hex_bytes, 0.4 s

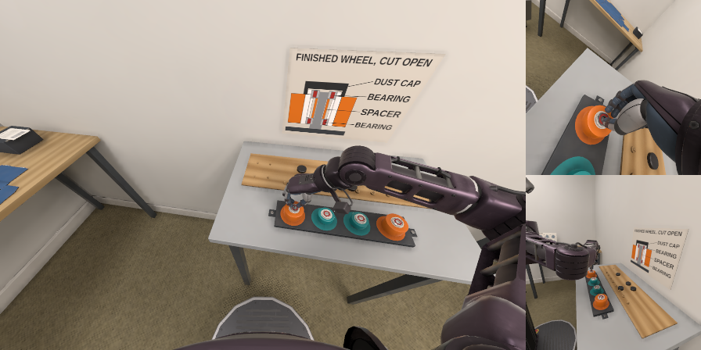R 92 427 268, 0 100 0, -94 0 35, 7, tips 13 29 104, 20 49 105, 5 49 105, -8 33 55, -18 33 50. Base. Camera 1361, 0 75 66, 100 0 0

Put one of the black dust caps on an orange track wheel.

8027F9863800800800E7A800800800800800800800800800800800800800800800800800800
